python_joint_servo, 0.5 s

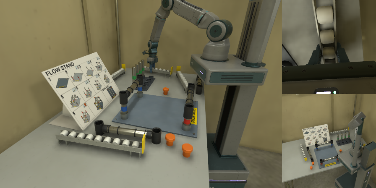R joints 41 60 -9 94 18 27 -33, 418 -396 777, 0 0 -100, -48 -88 0, 34. Torso joints 590. Base. Camera 487 1030 1227, 2 -90 -43, -100 -2 0
arm.servo_j([0.717, 1.053, -0.163, 1.646, 0.317, 0.471, -0.580])
arm.gripper.move(0.034)
torso.move(0.590)
base.move(0.000, 0.000, 0.000)

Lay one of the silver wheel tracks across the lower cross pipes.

arm.servo_j([0.684, 0.893, -0.196, 1.721, 0.292, 0.558, -0.555])
arm.gripper.move(0.024)
